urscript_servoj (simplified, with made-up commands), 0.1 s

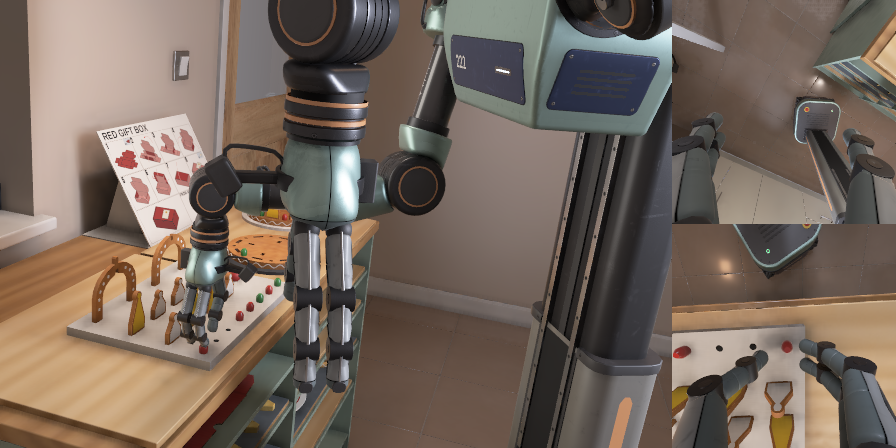R joints 6 -6 84 -6 -90 -61, 450 -198 67, 0 0 -100, 47 88 0, 34, tips 0 -26 145, 12 24 147, -12 25 147. L joints -33 137 127 -74 37 -47, 387 345 343, 0 0 -100, 0 -100 0, 126, tips 0 75 145, 12 -74 147, -12 -74 147. Torso joints 896. Base. Camera 478 825 573, -21 -93 -29, -98 19 10
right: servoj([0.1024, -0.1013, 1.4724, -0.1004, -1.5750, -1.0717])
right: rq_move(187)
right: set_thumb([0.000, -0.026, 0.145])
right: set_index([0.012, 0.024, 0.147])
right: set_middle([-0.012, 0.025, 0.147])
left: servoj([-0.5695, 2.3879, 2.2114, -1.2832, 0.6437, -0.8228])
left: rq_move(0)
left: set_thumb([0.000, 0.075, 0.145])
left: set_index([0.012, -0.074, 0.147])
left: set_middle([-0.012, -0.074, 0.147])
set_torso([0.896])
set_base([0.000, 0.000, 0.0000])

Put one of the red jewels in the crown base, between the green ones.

right: servoj([0.1056, -0.0984, 1.4322, -0.0975, -1.5387, -1.0680])
right: rq_move(233)
right: set_thumb([0.000, -0.014, 0.145])
right: set_index([0.012, 0.012, 0.147])
right: set_middle([-0.012, 0.012, 0.147])
set_base([0.000, 0.000, 0.0001])
